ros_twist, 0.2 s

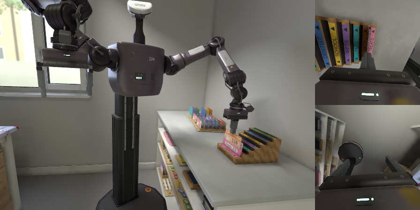R 318 -383 1134, 0 0 -100, 0 -100 0, 110. L 458 363 918, 0 0 -100, -46 -89 0, 0. Base. Camera 856 -438 1198, -79 58 -19, 58 81 4

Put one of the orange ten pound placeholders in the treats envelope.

right_twist: {linear: {x: 0.000, y: 0.000, z: 0.000}, angular: {x: 0.00, y: 0.00, z: 0.00}}
right_gripper: {position: 0.110}
left_twist: {linear: {x: 0.000, y: -0.004, z: -0.047}, angular: {x: 0.00, y: 0.00, z: 0.00}}
left_gripper: {position: 0.000}
cmd_vel: {linear: {x: 0.000, y: 0.000}, angular: {z: 0.00}}
